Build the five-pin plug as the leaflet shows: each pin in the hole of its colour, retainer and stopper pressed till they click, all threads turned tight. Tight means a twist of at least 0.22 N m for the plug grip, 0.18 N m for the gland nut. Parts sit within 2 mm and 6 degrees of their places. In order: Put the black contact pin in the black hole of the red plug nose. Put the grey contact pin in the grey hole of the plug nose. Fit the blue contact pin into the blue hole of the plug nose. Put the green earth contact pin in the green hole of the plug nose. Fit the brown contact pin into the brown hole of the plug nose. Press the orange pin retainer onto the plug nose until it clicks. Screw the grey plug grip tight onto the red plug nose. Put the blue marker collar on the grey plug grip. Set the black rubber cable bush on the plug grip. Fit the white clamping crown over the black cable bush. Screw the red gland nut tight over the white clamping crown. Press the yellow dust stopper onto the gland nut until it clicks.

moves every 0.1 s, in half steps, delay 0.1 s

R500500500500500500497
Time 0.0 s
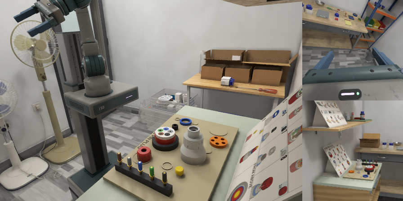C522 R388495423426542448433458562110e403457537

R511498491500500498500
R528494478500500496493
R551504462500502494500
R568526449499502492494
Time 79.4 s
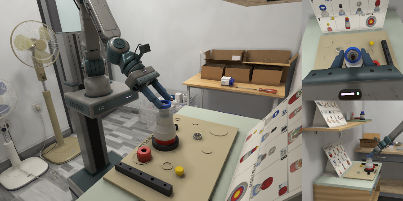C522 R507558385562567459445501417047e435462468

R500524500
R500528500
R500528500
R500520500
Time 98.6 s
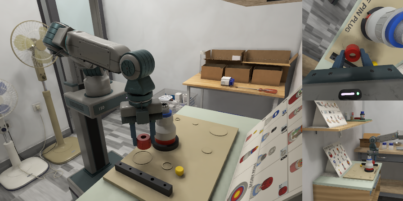C522 R489582368501600501599499513042e421506422

R524404528500468500500
R535410537500454500500
R550424552500436500500
R559442562500426502500
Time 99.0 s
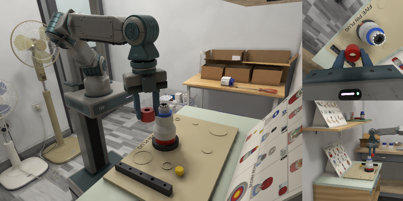C522 R494559373501600500593499536042e423498426

R555476558500430502500
R544508545502444500500
R524520524502468500500
R509512509
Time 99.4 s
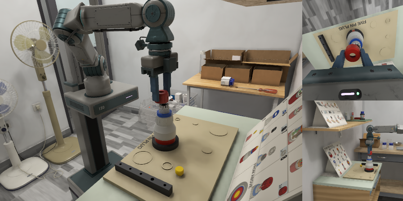C522 R505553385500600500566500575042e428497428

R500504502500498500500
hold
hold
hold
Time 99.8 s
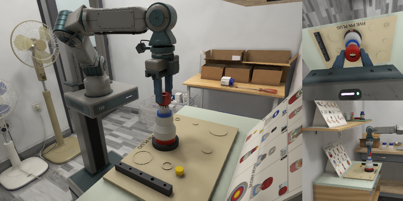C522 R506555386500600501562499578042e429498427

R500506500
R500514500
R500526500
R500532500
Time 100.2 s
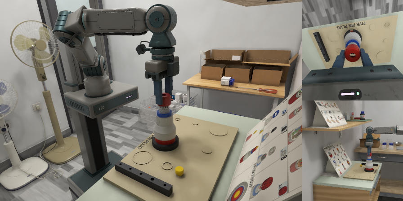C522 R506556386500600501562499578042e428498427

R500526500
hold
R498502500
hold
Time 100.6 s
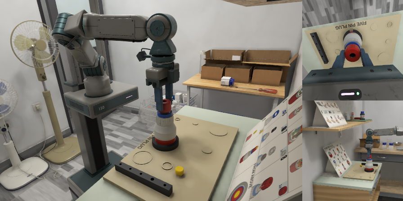C522 R506561386501600501562499578042e428500426

hold
R500500500500546500500
R502500498500592500500
R502500498500614500500
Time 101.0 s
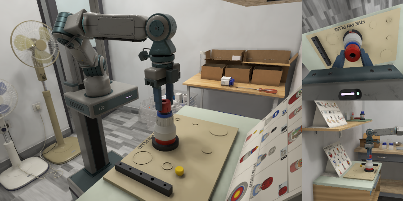C522 R506561386501600500577499564042e428499426

R502500500500614500500
R500500500500616500500
R500500500500616498500
R500500500500616498500
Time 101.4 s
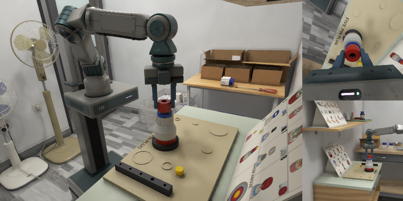C522 R506561386500600501600500498042e430495429

R500500500500616498500
R500500500500616498500e518472523
R500500500500616498500
R502500500500616498500
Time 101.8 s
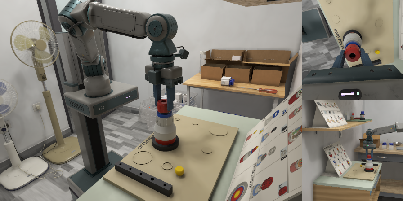C522 R506561386500600501559501419042e433490433

R502500500500616498500
R502500500500616498500
R502500500498616500500e509492509
R502500500500616500500e502500502
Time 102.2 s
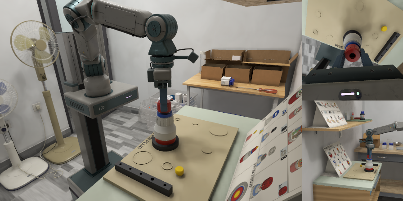C522 R506561386500600501481501402042e437486437

R500500500500616498500e500498500
R500500500500616498500e498498500
R502500500500616500500e502500500
R502500500500616500500e502502498
